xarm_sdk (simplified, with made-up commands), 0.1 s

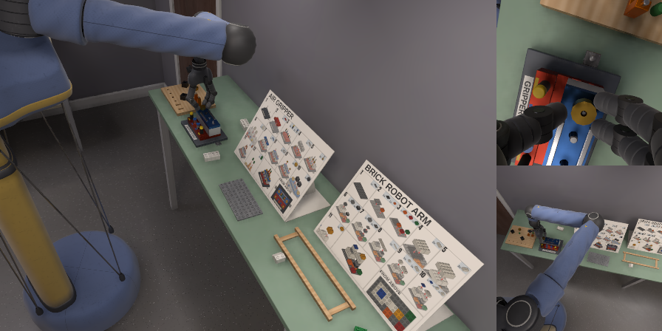R 676 -179 101, 0 -1 -100, 100 -6 0, 25, tips 0 -24 176, 15 24 178, -15 24 178. Base. Camera -207 -1364 1004, 54 54 -65, 73 -69 4
arm.set_servo_cartesian([675.6, -179.0, 100.9, 179.9, 0.5, 86.5])
arm.set_gripper_position(140)
arm.move_thumb(0.0, -23.8, 176.5)
arm.move_index(15.2, 24.0, 178.3)
arm.move_middle(-15.2, 23.5, 178.3)
base.move(0.0, 0.0, 0.0)

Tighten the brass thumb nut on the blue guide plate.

arm.set_servo_cartesian([675.8, -179.5, 104.5, 180.0, 0.4, 101.4])
arm.set_gripper_position(150)
arm.move_thumb(0.0, -25.1, 176.6)
arm.move_index(15.2, 24.2, 178.3)
arm.move_middle(-15.2, 23.7, 178.3)
